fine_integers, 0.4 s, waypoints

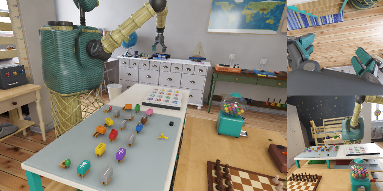R 672 -296 287, 0 0 -100, 0 100 0, 112. Base. Camera -671 -1352 441, 69 63 -34, 69 -73 5
67175,-29635,28707,3,-31396,-3,11191,0,0,0

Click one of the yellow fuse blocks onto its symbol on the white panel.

67073,-29812,28750,3,-31417,-3,11194,30,-1,-711
